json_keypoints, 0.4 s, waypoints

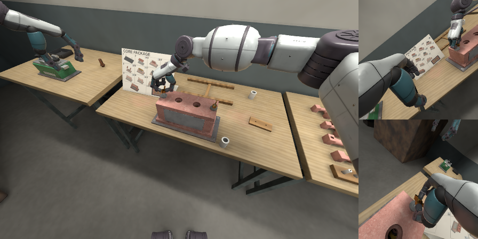R 749 89 196, 1 3 -100, 8 100 3, 6, tips 24 38 133, 27 74 135, 9 56 79. L 707 462 381, -1 -1 -100, -87 49 0, 69, tips 21 -13 153, 29 -103 155, 6 -103 155. Base. Head 0 51. Camera 209 0 615, 63 0 -78, 0 -100 0
{"right": {"points": [747.6, 85.1, 315.5, 747.7, 75.6, 195.1, 749.8, 101.7, 195.9], "thumb": [24.3, 38.4, 132.6], "index": [27.1, 73.9, 135.2], "middle": [8.8, 56.1, 78.6]}, "left": {"points": [707.4, 463.0, 501.5, 667.9, 483.9, 381.5, 745.6, 439.8, 381.5], "thumb": [21.1, -13.2, 152.9], "index": [29.4, -103.0, 154.8], "middle": [5.9, -103.0, 154.5]}, "base": [0.0, 0.0, 0.000], "head": [0.000, 0.891]}

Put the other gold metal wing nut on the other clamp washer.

{"right": {"points": [747.5, 85.9, 305.9, 748.2, 79.9, 185.7, 749.7, 99.9, 186.3], "thumb": [24.8, 44.8, 130.2], "index": [28.6, 65.1, 130.4], "middle": [8.8, 55.2, 78.5]}, "left": {"points": [707.3, 461.9, 501.5, 667.8, 483.4, 381.6, 745.5, 439.5, 381.3], "thumb": [21.2, -13.3, 152.9], "index": [29.4, -102.8, 154.8], "middle": [6.1, -102.9, 154.5]}, "base": [-0.3, 0.1, 0.000]}
